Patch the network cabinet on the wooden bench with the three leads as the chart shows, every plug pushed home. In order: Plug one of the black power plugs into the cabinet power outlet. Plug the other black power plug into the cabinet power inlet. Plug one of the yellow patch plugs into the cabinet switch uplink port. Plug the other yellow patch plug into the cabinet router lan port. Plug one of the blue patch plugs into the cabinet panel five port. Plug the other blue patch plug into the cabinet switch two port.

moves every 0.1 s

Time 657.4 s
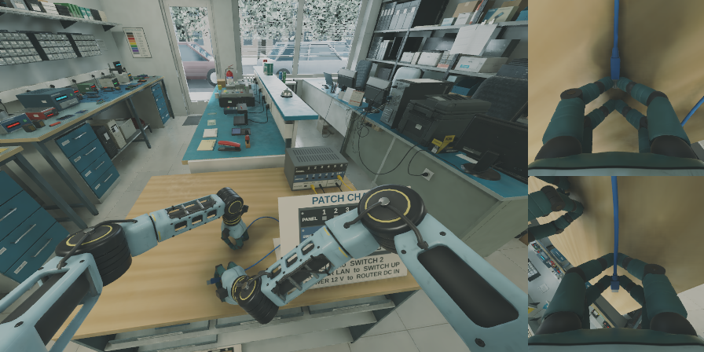C537 R466644313449570550522566428000t519495629i519503630m481510630r481487631e552558298 L471651347501600500588499453001t518508630i519490631m481494630r481504630e419578294

R493494498498504499500 L496492499500502500500
R485489496496508498500 L485487500500506501500
R477485494494511497500 L471485499500511501500
R472482493493514497500 L456486499500516500500
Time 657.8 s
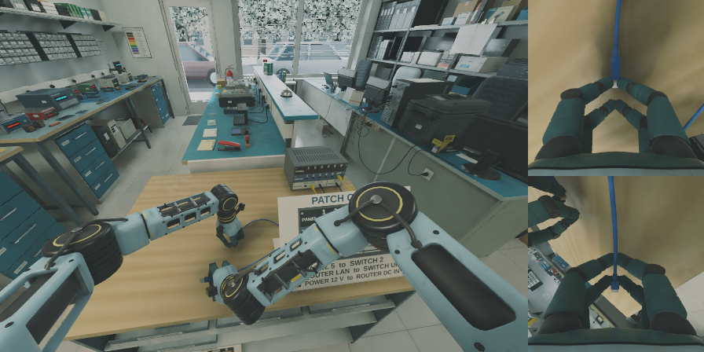C537 R460641312455574550516562424000t519495629i519503630m481510630r481487631e547556297 L465647347500600500584500446001t518508630i519490631m481494630r481504630e415576293

R469480492492516497500e468498494 L446489499500521500500
R468479491492517496500e470505493 L440491500500523500500
R469479491491517496500e469508491 L439492500500524501500e466488484
R470480491491517496500e469512490 L439492500500524501500e469488483
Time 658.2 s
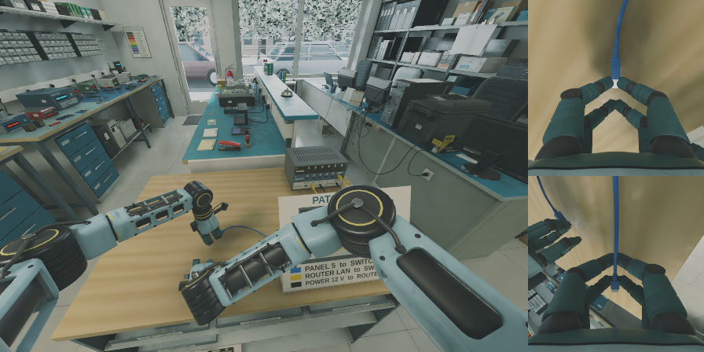C537 R450634310468580550503554416000t519495629i519503630m481510630r481487631e537556295 L445644348500600500567500426001t518508630i519490631m481494630r481504630e403573288

R472479492491517497500e471513489 L439491499499524501500e472489482
R478480492491516498500e475512489 L441492498499524501500e475490483
R486481494491516499500 L445493497499524500500
R495481496492516501500 L454494496500524500500
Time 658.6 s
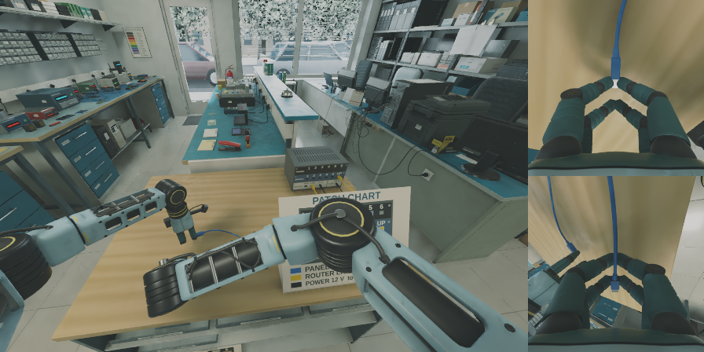C537 R444628308480586546488545411000t519495629i519503630m481510630r481487631e529560292 L426642348500600500544500410001t518508630i519490631m481494630r481504630e393570282

R502481498492517502500 L463495494500525500500
R505481499492517502500 L470496492500525501500
R507482499491517502500 L474497491500524501500
R507482499491517502500 L476498490500524501500
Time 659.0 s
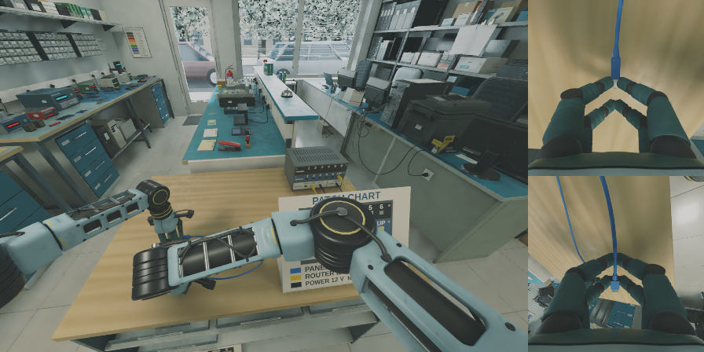C537 R445622307486590541470535411000t519495629i519503630m481510630r481487631e528559291 L415641346500600500517500401001t518508630i519490631m481494630r481504630e388568277

R507482499491517502500 L476498490500524500500
R507482499491517502500 L476498490500524500500
R507482499491517502500 L477498490500524500500
R507482499491517502500 L478498490499524501500
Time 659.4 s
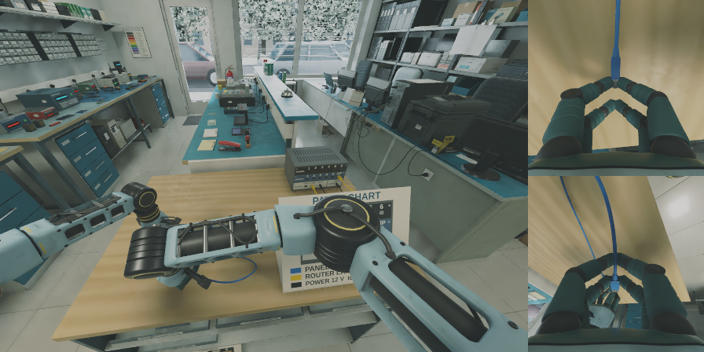C537 R447617307491594533452525416000t519495629i519503630m481510630r481487631e528559292 L407641343500600500489500401001t518508630i519490631m481494630r481504630e384567272

R508483500492517502500 L479497490499524501500
R509485500493517503500 L484496489500524501500
R510488500495517505500 L491496487501524502500
R512492500497517506500 L498495486502524502500
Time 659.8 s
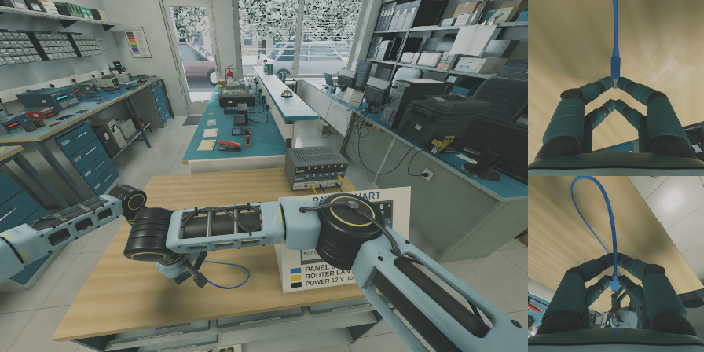C537 R450612307493596527435516426000t519495629i519503630m481510630r481487631e530558292 L402640339498600501462500407001t518508630i519490631m481494630r481504630e381566268

R513494499499518507500 L503495485502524503500
R514496500500518507500 L505495485502524503500i500536475
R513497500501518507500e513498505 L505495484501524503500
R513497501501518507500e513499504 L506495484501524503500e493493489
